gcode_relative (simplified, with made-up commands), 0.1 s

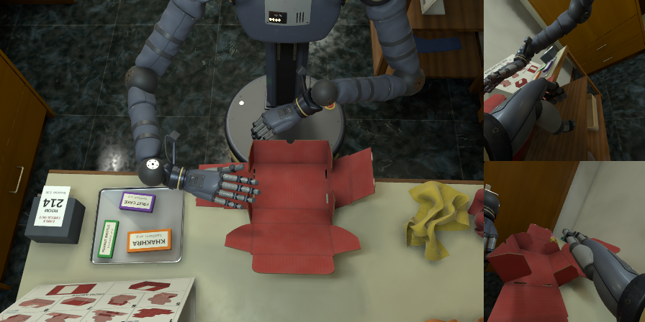R 566 -118 87, -9 68 -73, 31 71 63, 30, tips 58 102 75, 27 143 97, 4 151 104, -17 142 101, -39 121 88. L 357 -51 3, 12 -32 -94, -35 87 -34, 49, tips 14 -15 124, 21 -79 125, 4 -79 125, -12 -80 122, -28 -82 109. Base. Camera 1015 6 1218, -42 -9 -90, -7 100 -7

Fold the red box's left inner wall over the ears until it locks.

T1 G91 G1 X-0.8 Y4.9 Z-10.0 A0.0 B0.0 C0.0 S30.4
T1 M100 (thumb) -0.5 0.0 1.2
T2 G91 G1 X0.0 Y0.0 Z0.0 A0.0 B0.0 C0.0 S49.6
